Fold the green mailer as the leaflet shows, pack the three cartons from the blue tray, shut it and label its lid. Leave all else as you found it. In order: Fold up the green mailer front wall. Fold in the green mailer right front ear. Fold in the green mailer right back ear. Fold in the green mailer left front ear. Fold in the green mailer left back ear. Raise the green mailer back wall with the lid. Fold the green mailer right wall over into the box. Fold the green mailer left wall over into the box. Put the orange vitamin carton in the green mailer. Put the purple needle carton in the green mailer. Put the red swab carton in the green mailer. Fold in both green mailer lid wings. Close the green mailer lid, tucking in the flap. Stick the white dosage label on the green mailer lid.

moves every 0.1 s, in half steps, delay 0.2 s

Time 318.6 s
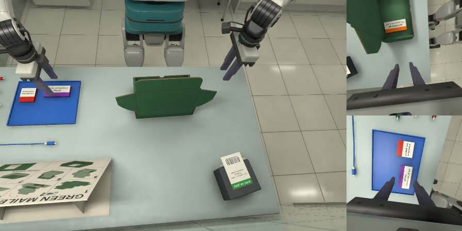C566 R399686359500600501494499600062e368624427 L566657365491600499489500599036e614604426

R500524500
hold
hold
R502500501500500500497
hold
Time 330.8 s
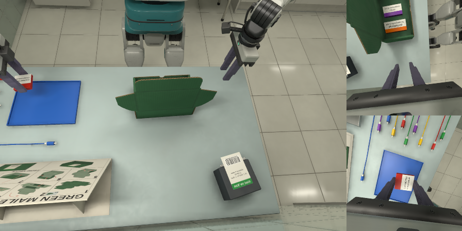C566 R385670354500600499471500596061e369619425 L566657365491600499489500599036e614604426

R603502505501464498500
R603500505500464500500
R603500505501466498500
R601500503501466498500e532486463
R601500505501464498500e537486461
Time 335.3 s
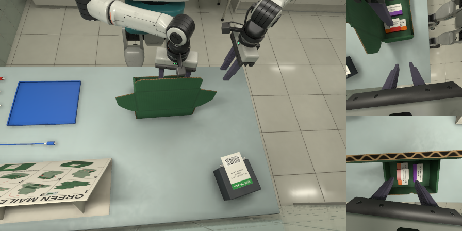C566 R515662354500600500401500514075e448608390 L566657365491600499489500599036e614603427

R440470505500536500497 L469462505
R440468505502534501500 L469462505501500498500
R440468505502534501497 L472462504
R440470505500536500500e449472510 L470462502501498498500
R441470503500536500497e449462518 L470462502499500496500
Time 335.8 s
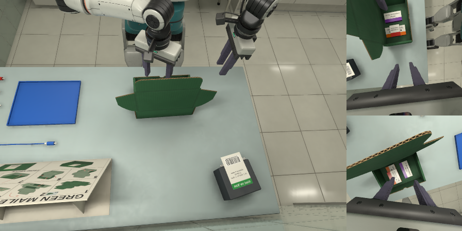C566 R499653355500600500412500547065e433603390 L559648366492600500490500599036e609598423

R442470506502534501500e453470517 L471464500
R442470506502534501497 L475472486501500498500
R441470503499536502500 L482480470501498498500
R441470503499536502497e457472525 L484484462501500496500
R442470499502534501500e463468527 L484484462
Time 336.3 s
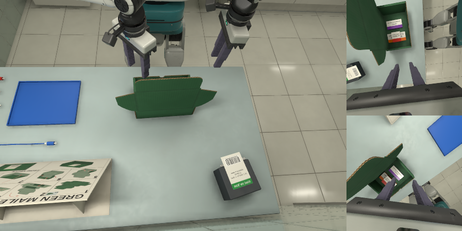C566 R482644357500600500433501574059e419596395 L552639364495600500489500599036e601592419

R448470485502534501497 L490490457499500498500
R460474467500536500500 L495500453499498498500
R483486451500536500497 L498504451501500498500
R505496439500534500500 L498504451499500496500
R519500435499534502497 L498510456
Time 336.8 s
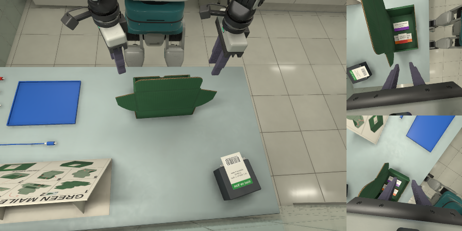C566 R469636352500600500462500593050e415591398 L549637352497600500489499599036e589591411

R521506435499534502500 L499520462
R522522432500522500497 L499524462
R522536432498508499500 L498522464
R513528456498502501497 L498514479501500498500
hold
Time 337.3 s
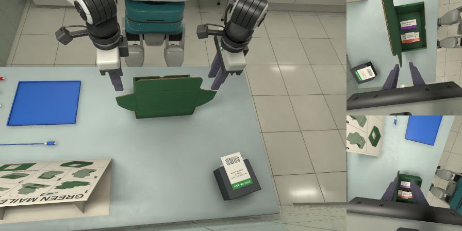C566 R474639334500600501488499599044e437595393 L548641341499600500488500599036e579595405

R501500498498498501497 L499498502498500499500
R500500500498498499500
hold
hold
R502522501500502500500 L498522499
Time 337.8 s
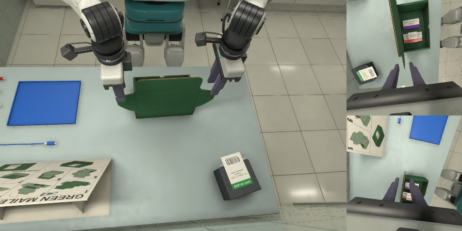C566 R475642330500600500488500599038e439596393 L548642339500600500488500599036e578595405

R502546501 L500546500500502500500
R500558500500504500500 L501556498
R499550502498504499500 L501550498500502500500
R499530502 L500530500
hold
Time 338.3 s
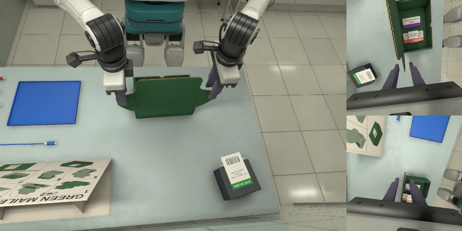C566 R475651331500600500491500600038e432600391 L548651339500600500490500599036e582599404

hold
R500500500500500500462 L500500500500500500464
hold
hold
hold
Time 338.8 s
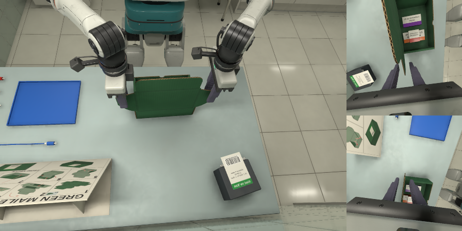C566 R475654331500600499491501600037e431601391 L548654339500600500490500599035e583600404

hold
hold
R502500501500502500500 L499500502500498500500
R501500504500514500500 L498500506500484500500
R502500509500528500500 L497500510500470500500e508490509
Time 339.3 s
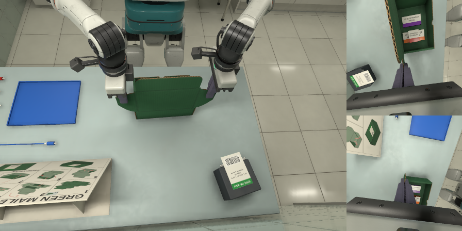C566 R475654331500600500492500600002e432601391 L548654339500600500489500599002e583600405

R503502511500534500500 L495502511500464500500
R503502511500534500500 L495502511500462500500
R503502511500534500500 L495502511500462500500
R503502511500534500500 L495504511500462500500
R505504512500536500500e492488506 L493504510499462502500
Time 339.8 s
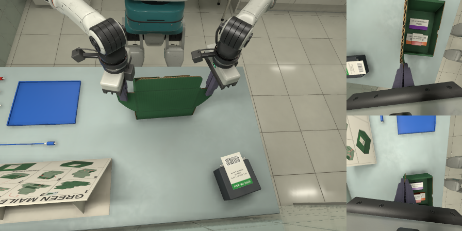C566 R475654334500600499521501598002e429600391 L547654342500600499458501591002e585598406

R507504512498536499500 L491504510499462502500
R507504512498536499500 L491504510498462501500
R509504513499536498500 L491504510498464501500
R509504513499536498500 L491504510498464501500
R509504513498536499500 L491504510498462501500
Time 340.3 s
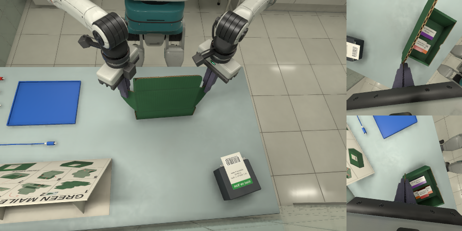C566 R476654337500600497553502585002e425597393 L545654346500600497429502571002e588596408

R509504511499536498500 L489504507498462501500
R511504512499536498500 L489504507497464503500
R512504510497536497500 L488504507495464503500e504488507
R512504510497536497500 L488506507495464503500e503486509
R512504510497536497500 L488504507495464503500
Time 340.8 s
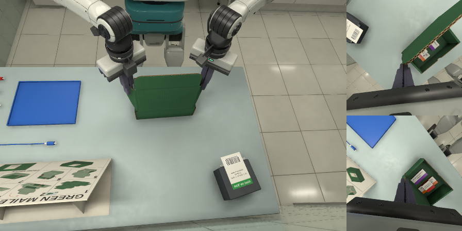C566 R479654341501600494579503561002e422595394 L542654348501600494409503542002e589594410

R511504512497536497500 L488506507495464503500
R511506512495534494500 L488506507493466504500
R511506512493532494500 L488508507491466503500
R512508510492532493500 L488508507490466505500
R512508510492532493500 L490508505490468505500
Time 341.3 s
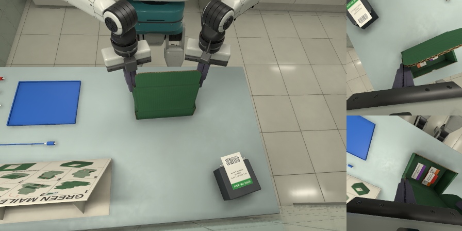C566 R481655344502599487595503531002e420593396 L539655351501599488400503509002e590591413

R512508510492532493500 L490508505490468505500
R512510510490530493500 L489510507488470505500
R505518512481518494500 L495518511479480502500
R499528516470506495500 L497526516470492497500
R496534520468502497500e466482523 L499532518466498496500
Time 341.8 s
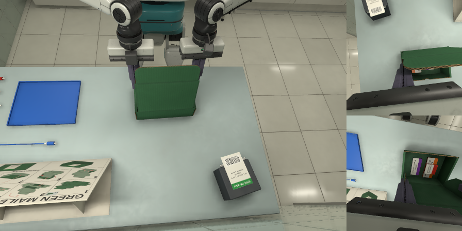C566 R484657347503596473600498505002e415589399 L536657353503596473402498482002e594588416

R496534520470500497500e476486518 L499534518468500495500
R496536520471500498500e485494510 L500534521470500495500
R496536522471500498500e494496505 L500534521472500496500e498492506
R496534522473500498500e507500498 L500534523472500496500
R496530522476500497500e511506491 L498530522476500497500
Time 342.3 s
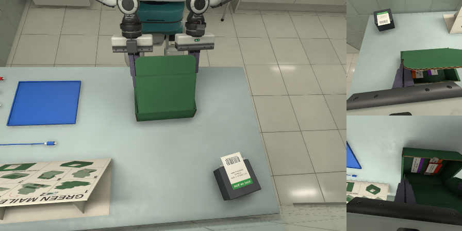C566 R483665352507580440600496506002e409585404 L535665359507580440402496483002e597585422

R498520514488500499500e509506492 L498518514486500498500
hold
hold
R499506502504500499520
hold
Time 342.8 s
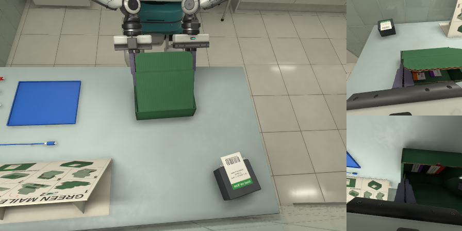C566 R483668355508571430600495507002e411586403 L535668362508571430401495484002e595585419

hold
R499506502504500501500
hold
hold
R499492502504500501500
R493466529516500503500
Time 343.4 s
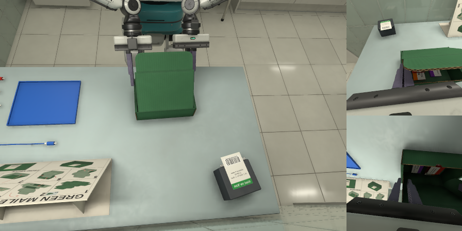C566 R483669356508572431600495507022e411586403 L535668362508571430401495484002e595585419

R486442554527498506500
R461454541533492510500
R438476513532488512500
R452464498521480513500
R480440496511472514500e476490526 L500504500
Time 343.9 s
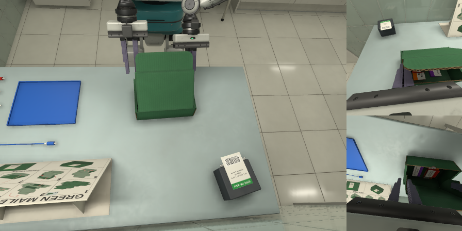C566 R475659364505586450599500511022e399583411 L535668362508571430401495484002e595585419

R495430496504468516500
R495430496504468516540
R495430496504468516540
R497432497504468516540
R515440498504468516540
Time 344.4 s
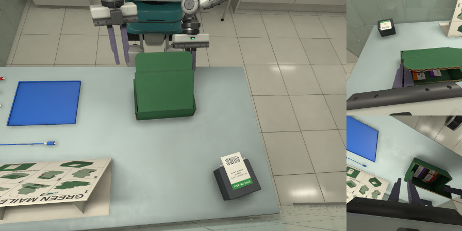C566 R471641363507590457591512539022e396581416 L535668362508571430401495484002e595585419

R536452498504468516540
R554476499504470516540
R566496501504470516536e565482477
R571506500504468516500e569486477
R573508501504470514500
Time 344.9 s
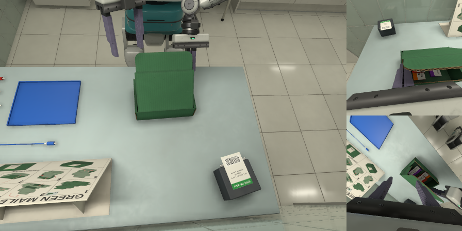C566 R482630363505593463572522565098e408576412 L535668362508571430401495484002e595585419

R579508502503476511500
R579508502500482506500
R550504500499490502500
hold
hold
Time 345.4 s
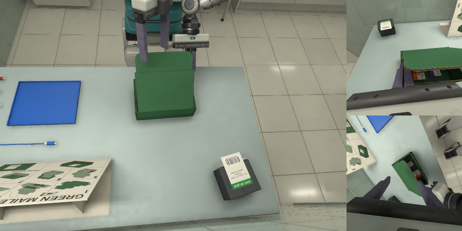C566 R501632364504594466555526579098e427575407 L535668362508571430401495484002e595585419

hold
R502508494
R501516490
R501520488
R501518490 L500504500502500501520
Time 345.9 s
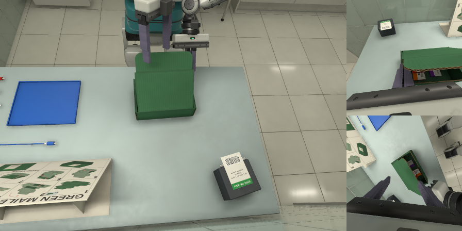C566 R501634362504594466555526579098e426576406 L535668362508571430401495484002e595585419

R502512494
hold
hold
L501494504504500501500
L500470529512500501500
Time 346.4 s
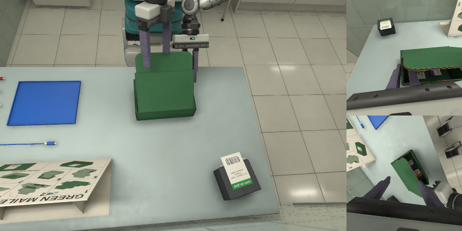C566 R502636361504594466555526579098e427577405 L535669362508571431401496484022e595585419

L503448553523502500500
L532460547530506498500
L564484523532508497500
L588500493525506499500e573534551
L593508469518502501500e561540541
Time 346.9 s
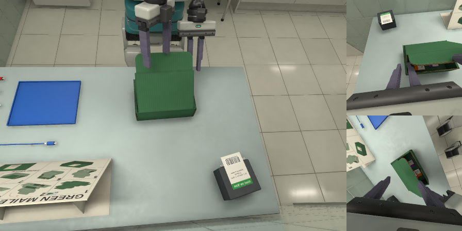C566 R501636361504594466555526579098e427577405 L542661371506584447401499487022e606584431

L578514442515500500500e530534511
L553520418515500500540e499522477
L528524404515500500540e474514448
L511524399513500500540e455512433
L499524398512500501540e442516427
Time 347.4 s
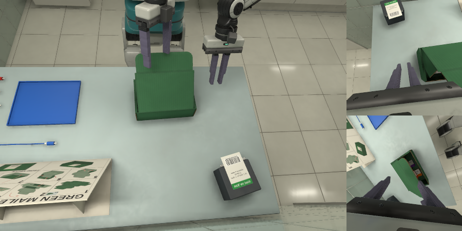C566 R502636361504594466555526579098e427577405 L560665354504592461401499488022e611592430

L488526399512500501540
L461530413512500501540
L431532436511500499540
L407532462506502500540
L394530483502502501540
